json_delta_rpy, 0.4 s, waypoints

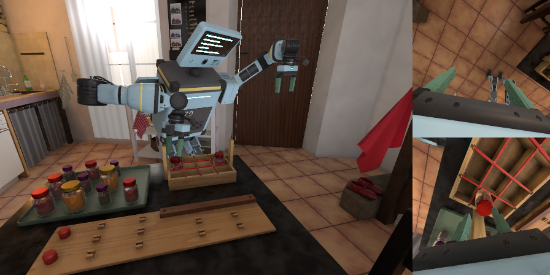R 426 -272 861, 8 -19 -98, 91 41 -1, 47. L 465 367 1079, 0 0 -100, 0 -100 0, 110. Base. Camera 1090 -543 1172, -79 51 -33, 55 84 -1

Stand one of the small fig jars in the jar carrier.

{"right": {"position": {"x": -80.2, "y": -54.0, "z": 6.2}, "rotation": {"roll": 4.3, "pitch": 2.4, "yaw": -3.8}}, "left": {"position": {"x": -0.4, "y": -0.2, "z": 0.3}}, "base": {"forward": 0.6, "left": -0.2, "turn_left": 0.0}}
